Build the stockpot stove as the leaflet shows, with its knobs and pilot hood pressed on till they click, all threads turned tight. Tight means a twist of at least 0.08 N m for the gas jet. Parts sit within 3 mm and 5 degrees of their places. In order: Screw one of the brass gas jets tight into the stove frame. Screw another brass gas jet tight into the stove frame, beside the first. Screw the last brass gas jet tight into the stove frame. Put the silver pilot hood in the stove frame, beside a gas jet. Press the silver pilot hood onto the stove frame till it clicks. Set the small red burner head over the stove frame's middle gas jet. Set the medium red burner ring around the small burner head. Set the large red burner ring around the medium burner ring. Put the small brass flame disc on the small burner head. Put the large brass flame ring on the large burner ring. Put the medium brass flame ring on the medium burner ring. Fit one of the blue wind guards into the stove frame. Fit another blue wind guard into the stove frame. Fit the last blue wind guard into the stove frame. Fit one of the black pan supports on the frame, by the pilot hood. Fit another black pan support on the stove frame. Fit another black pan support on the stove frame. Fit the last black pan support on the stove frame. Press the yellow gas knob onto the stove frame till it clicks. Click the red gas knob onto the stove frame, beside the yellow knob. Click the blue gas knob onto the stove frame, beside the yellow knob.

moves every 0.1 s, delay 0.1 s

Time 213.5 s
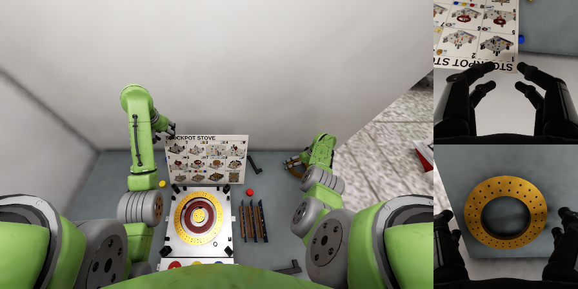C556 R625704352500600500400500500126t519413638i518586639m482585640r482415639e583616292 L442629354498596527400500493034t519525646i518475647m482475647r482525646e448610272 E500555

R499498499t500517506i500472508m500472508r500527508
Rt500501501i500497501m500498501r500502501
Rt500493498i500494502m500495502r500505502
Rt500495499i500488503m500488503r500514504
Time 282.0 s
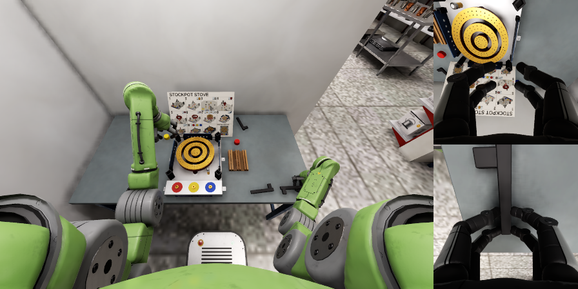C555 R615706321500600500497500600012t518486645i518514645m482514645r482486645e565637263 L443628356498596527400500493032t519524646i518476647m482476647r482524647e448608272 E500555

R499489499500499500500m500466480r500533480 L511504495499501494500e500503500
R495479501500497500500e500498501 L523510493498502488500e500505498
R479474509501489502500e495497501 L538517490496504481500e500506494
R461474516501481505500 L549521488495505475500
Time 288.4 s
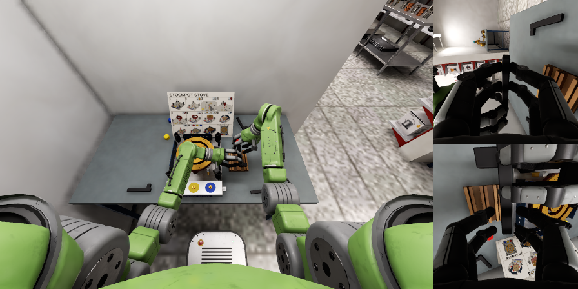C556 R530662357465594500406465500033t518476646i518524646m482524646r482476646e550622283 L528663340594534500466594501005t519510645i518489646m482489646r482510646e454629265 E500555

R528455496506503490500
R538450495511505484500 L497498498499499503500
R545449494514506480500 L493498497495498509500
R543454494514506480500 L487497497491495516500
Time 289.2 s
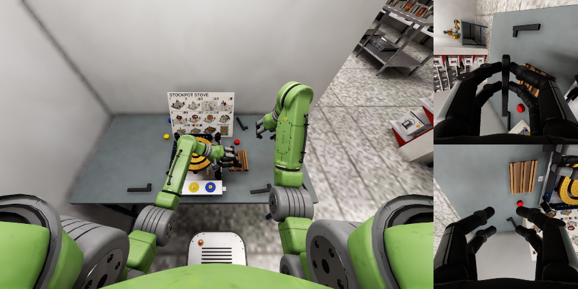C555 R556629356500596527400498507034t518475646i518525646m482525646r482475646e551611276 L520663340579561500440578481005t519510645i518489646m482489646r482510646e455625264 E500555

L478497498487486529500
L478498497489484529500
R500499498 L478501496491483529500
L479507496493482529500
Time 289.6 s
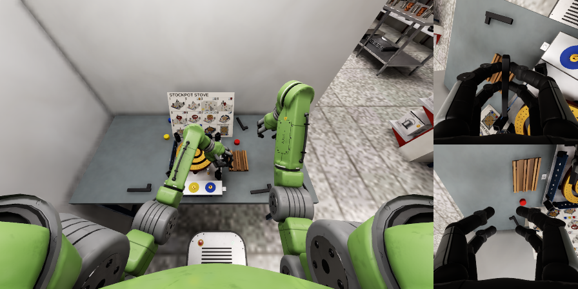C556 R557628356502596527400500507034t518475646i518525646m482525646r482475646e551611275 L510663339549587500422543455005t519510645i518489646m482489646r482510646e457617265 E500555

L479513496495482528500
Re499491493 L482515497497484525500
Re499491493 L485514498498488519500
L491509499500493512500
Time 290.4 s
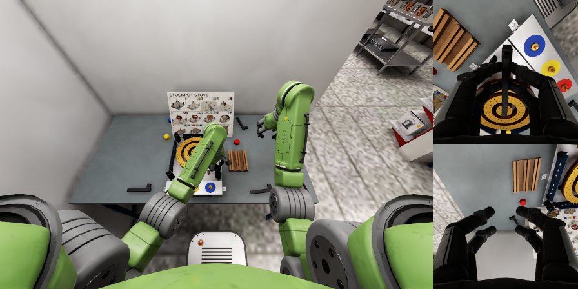C556 R557629356502596527400500507034t518475646i518525646m482525646r482475646e551610275 L498671338500600500430500428005t519510645i518489646m482489646r482510646e463613269 E500555

hold
L500506498
L500513497500501499500
L499515497
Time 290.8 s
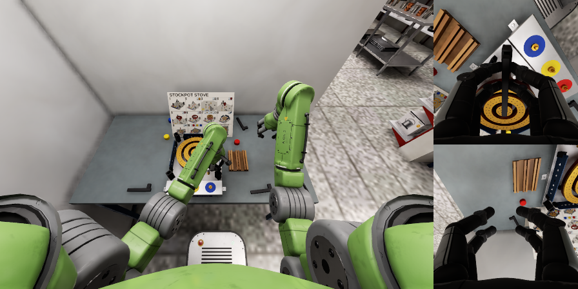C555 R557628356502596527400500507034t518475646i518525646m482525646r482475646e551610275 L498672338500600500430500428005t519510645i518489646m482489646r482510646e463613269 E500555

L499511498
L499505498
hold
hold
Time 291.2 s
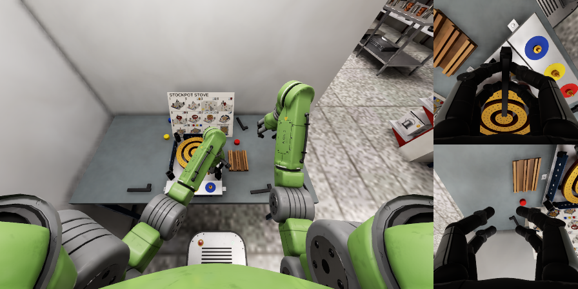C555 R557628356502596527400500507034t518475646i518525646m482525646r482475646e551610275 L498677337501600500430501429005t519510645i518489646m482489646r482510646e463616268 E500555

hold
hold
L500504499
L500509499
L500510498
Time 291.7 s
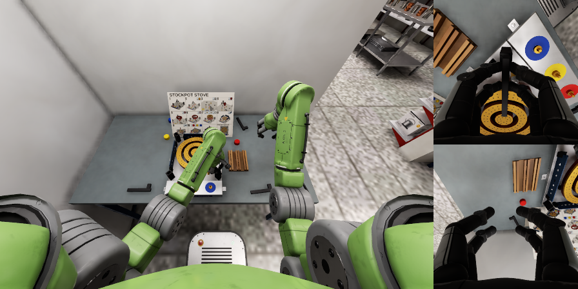C555 R557628356502596527400500507034t518475646i518525646m482525646r482475646e551610275 L498679337501600500430501429005t519510645i518489646m482489646r482510646e463616268 E500555

L500508499
hold
hold
L500499498
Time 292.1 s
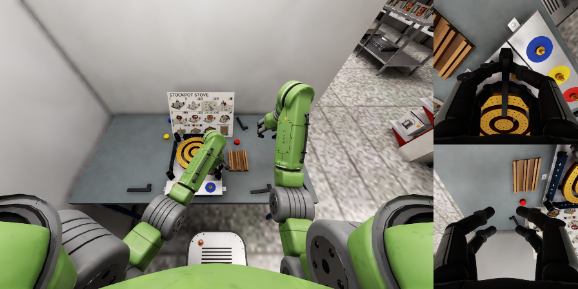C555 R557628356502596527400500507034t518475646i518525646m482525646r482475646e551610275 L498682337501600500430501429005t519510645i518489646m482489646r482510646e463617268 E500555

hold
Lt500478488i500533479m500533479r500466478
Lt500492497i500513495m500513495r500487495
Lt500501500i500500501m500500501r500500501
Lt500501500i500499500m500499500r500501500
Lt500501499i500499499m500499499r500501499
Lt500501499i500498499m500498499r500501499
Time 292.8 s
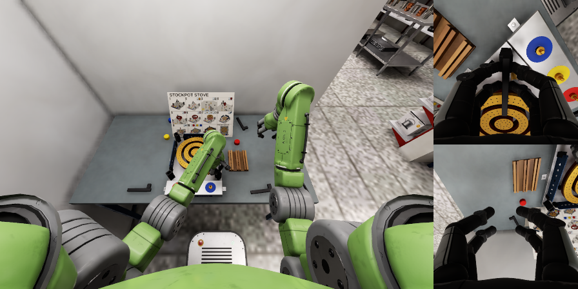C555 R557628356502596527400500507034t518475646i518525646m482525646r482475646e551610275 L498681337501600500430501429009t519513646i518487647m482487647r482513647e463617268 E500555

Lt500505500i500495500m500495500r500506500
Lt500506501i500494500m500495500r500507500
Lt500504501r500505500
Li500498500m500498500r500502500
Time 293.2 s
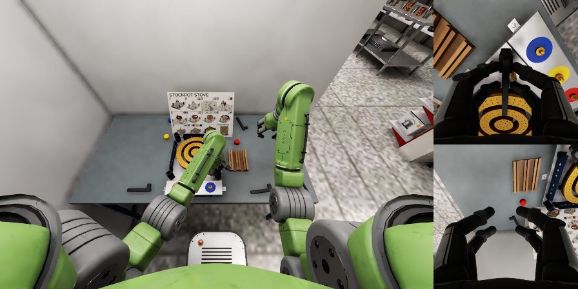C555 R557628356502596527400500507034t518475646i518525646m482525646r482475646e551610275 L498682337501600500430501429018t519517646i518483646m482483646r482517647e463617268 E500555

R502499498 L500498499
R514500496500504500500 L500489499
R530500493500508500500 L504478498500498500500
R548499489500513499500 L519472492500491500500
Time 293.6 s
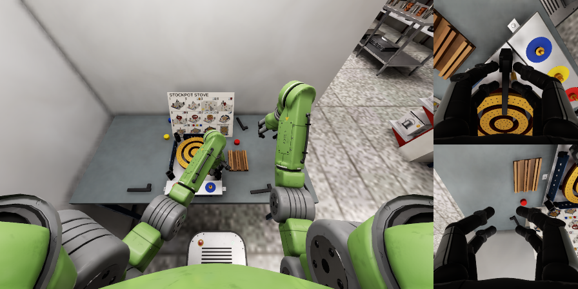C555 R559628356502596527400500509034t518475646i518525646m482525646r482475646e552610275 L498680337501600500430501429022t519519646i518481646m482481646r482519647e463617268 E500555

R558499486500515499500 L536473484500483501500
R553499487500514500500 L550477478500476501500
R541500490500510500500 L557483476499473500500
R522499495500506499500 L559493475499471500500
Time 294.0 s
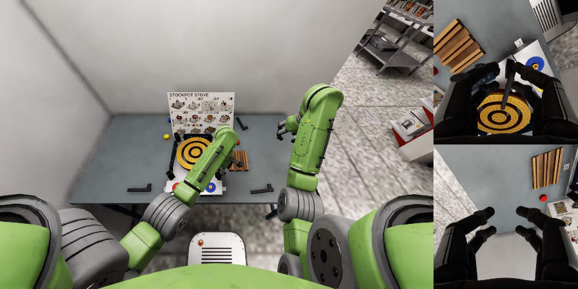C555 R580628352507596526404499528034t518475646i518525646m482525646r482475646e558611273 L511670332500600500446501416022t519519646i518481646m482481646r482519647e467610268 E500555

Re499492494 L558502476500471500500e529494505
Re497492494 L555515477500473500500
Re497493494 L550527478500475499500
Re499496497 L542540481500478499500
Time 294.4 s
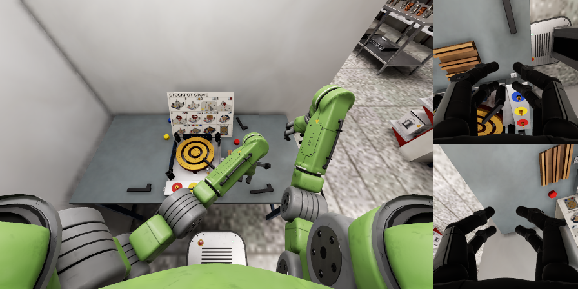C555 R586629350509596526406500533034t518475646i518525646m482525646r482475646e559610273 L535670322499600500484500401022t519519646i518481646m482481646r482519647e479607270 E500555

L534546485500483499500
L524542489501488499500
R499499499 L516531492501491499500
L507517496
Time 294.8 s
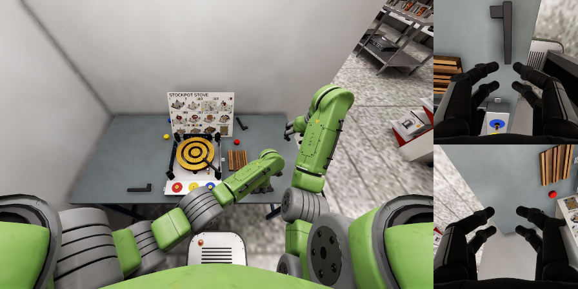C555 R586629350509596526406500533034t518475646i518525646m482525646r482475646e558609272 L550687316499600500509500400022t519519646i518481646m482481646r482519647e489610272 E500555

hold
hold
L498500499500500499500
hold
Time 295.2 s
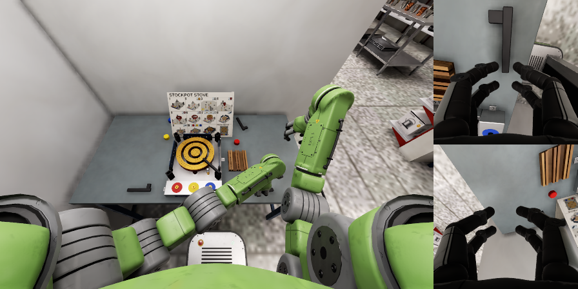C555 R586628350509596526405500533034t518475646i518525646m482525646r482475646e558609272 L552692315499600500513500401022t519519646i518481646m482481646r482519647e491611272 E500555

hold
L501510500t500506500i500494500m500494500r500506500
L502521500500501500500t500507500i500493500m500493500r500507500
L501528499
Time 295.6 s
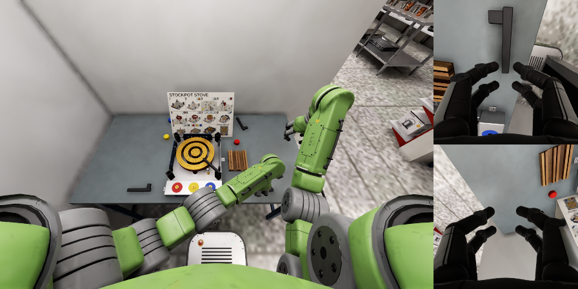C555 R586628351509596526405500533034t518475646i518525646m482525646r482475646e558609272 L553693315500600500513500401024t519520646i518480646m482480646r482520647e491611273 E500555

L501527499t500503500
L500523499501501499500
L499516499e501509501
L499508499e500507500
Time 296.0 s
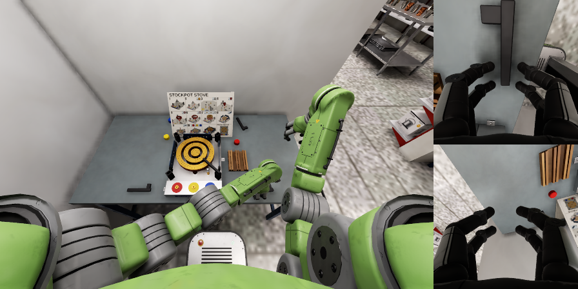C555 R586629350509596526405500533034t518475646i518525646m482525646r482475646e558609272 L554704315499600500512500401036t519526646i518474646m482475646r482526647e494614274 E500555

Le500504500
L499500499
hold
Lt500498500i500502500m500502500r500498500
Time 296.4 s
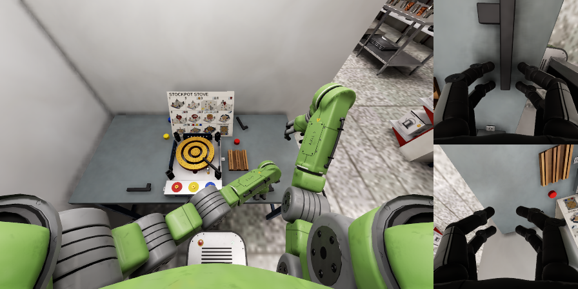C555 R586627351509596526405500533034t518475646i518525646m482525646r482475646e558608273 L554705315500600500512500401036t519526646i518474646m482475646r482526646e494615274 E500555

Rt500505499i500493499m500493499r500507499 Lt500492500i500508500m500508500r500492500
Rt500501500i500499500m500499500r500501500 Lt500488500i500511500m500511500r500488500
Rt500506499i500491498m500491498r500509498 Lt500488500i500511500m500511500r500488500
Rt500498501i500503501m500503501r500498501 Lt500498500i500502500m500502500r500498500
Ri500503501m500503501 Lt500492497i500512496m500512496r500489496
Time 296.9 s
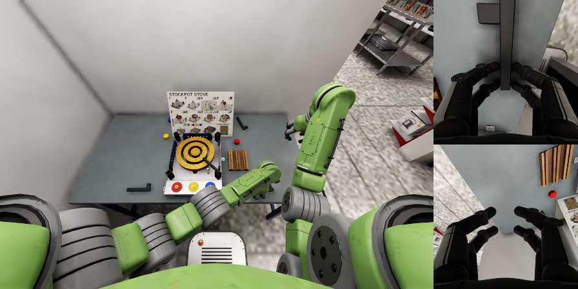C555 R586627351509596526405500533027t518478646i518521646m482521646r482479646e558608273 L554705315500600500512500401016t519515647i518483646m482484647r482516647e494615274 E500555

Lt500482491i500526487m500526487r500475487
Rt500499500 Lt500473485i500537478m500537477r500464478
Rr500499500 L499498499m500535478
L498488500500498499500i500535479
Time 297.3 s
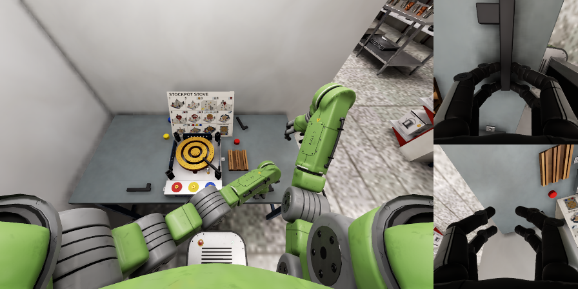C555 R586627350509596526405500533031t518476647i518523647m482523647r482477647e558608273 L554705315500600500511500401012t519513646i518486645m482486645r482514645e494615274 E500555

L496478502500496497500r500466480
L491472507499487489500m500534480
R496500499 L484472512497478481500
R485504500499497502500 L479471516495472476500
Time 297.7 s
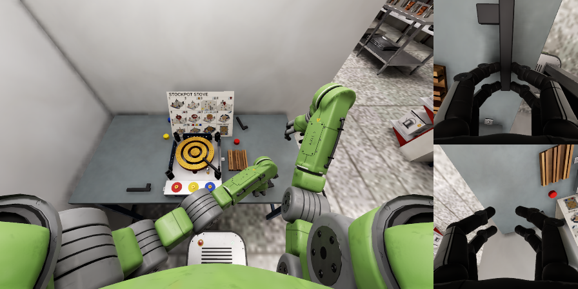C555 R585627350509596526405500533031t518476647i518523647m482523647r482476647e558608272 L551697317510599500524497403012t519513645i518486646m482486645r482514645e488615272 E500555

R472510502496494505500 L478470518493470474500e454510486
R458517505493491509500 L478470519489470474500e460510487
R447522508492489512500 L478471519487472474500e466508489
R442525509492487513500 L479472519484473474500e472504491
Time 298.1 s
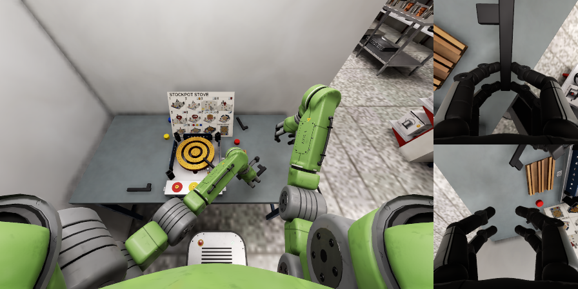C555 R573633352498598519403493524031t518476647i518523647m482523647r482476647e557608274 L544686325545589500556471422011t519513645i518486646m482486645r482514645e470619266 E500555

R440525509493487514500 L479472518482474474500e477501493
R440525508493487515500 L479472518479477474500
R442524507494488514500 L479472517478479474500
R452519505496490512500 L480472518476481474500
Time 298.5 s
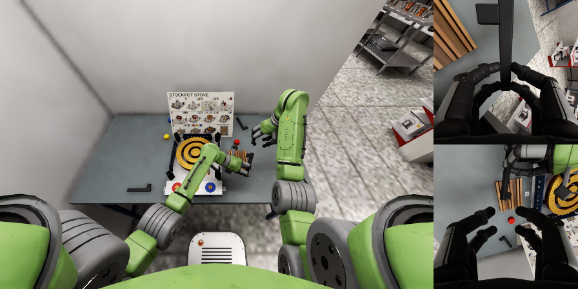C555 R548645356477597506403476508031t518476647i518524647m482524647r482476647e554610279 L536674333575567499560432458011t519513645i518486646m482486645r482514645e459621263 E500555

R465514504498493509500 L481473517475484474500
R482506502499496506500 L484477514479488479500
R494501500 L489483509485492485500
R500499498 L495491503492496491500
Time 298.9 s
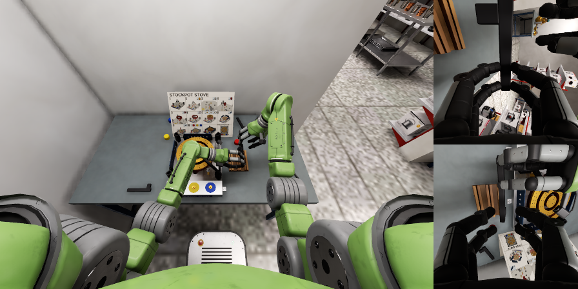C556 R536650357466594499406466500031t518476647i518524647m482524647r482476647e552614284 L530663340592539500539408495011t519513645i518486646m482486645r482514645e456620265 E500555

hold
L500498499
hold
R499502499
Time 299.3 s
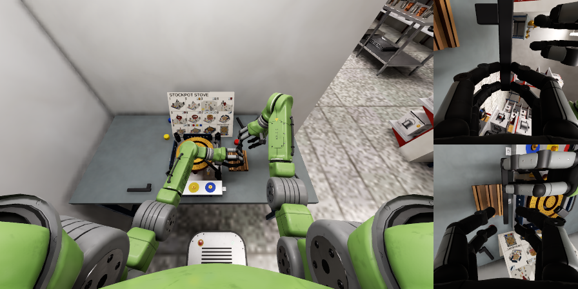C555 R535650357466594500406466500031t518476647i518524647m482524647r482476647e552614284 L529662340594534501534406501011t519513645i518486646m482486645r482514645e455621267 E500555

R494513499499500500500
R490525499
R489529499499499499500
R491524499
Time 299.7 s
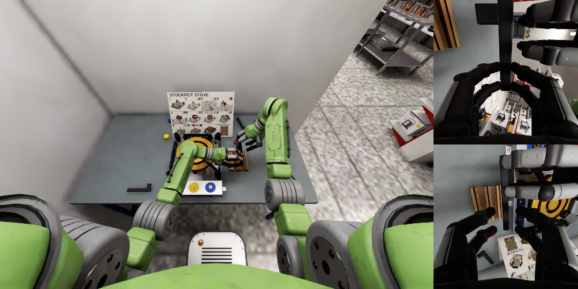C556 R533657357466594498406466500031t518476647i518524647m482524647r482476647e551617284 L529662340594534501534406500011t519513645i518486646m482486645r482514645e455621267 E500555

R494513498
R498504498500500500500
hold
Lt499476487i500536478
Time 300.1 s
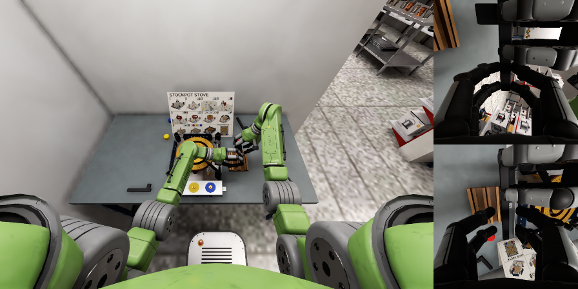C556 R531662357467594498406467500031t518476647i518524647m482524647r482476647e550620283 L529662340594534501534406500011t519513645i518486646m482486645r482514645e455621267 E500555

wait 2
Rt500505500i500495500m500495500r500505500
hold
Rt500505500i500495500m500495500r500505500
Rt500505500i500495500m500495500r500505500
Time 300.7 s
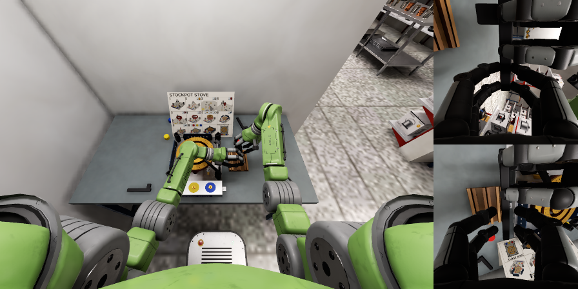C556 R531662357466594498406466500025t518480647i518520647m482520647r482479647e550620283 L529662340594534501534406500011t518513645i518486646m482486645r482514645e455621267 E500555

Rt500505500i500495500m500495500r500505500
Rt500505500i500495500m500495500r500505500
Rt500505500i500495500m500495500r500506500
Rt500505500i500495500m500495500r500506500
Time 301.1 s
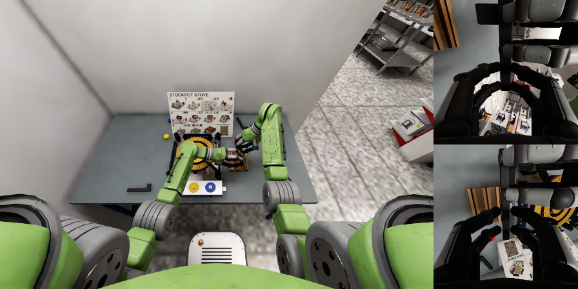C555 R531662357466594498406466500015t518485647i518516647m482516647r482484647e550620283 L529662340594534501534406500011t518513645i518486646m482486645r482514645e455621267 E500555

Rt500501500i500494500m500495500r500506500
Rt500506497i500490496m500490496r500510496
Rt500519490i500473485m500473485r500527485
Rt500529482i500460472m500460472r500540471
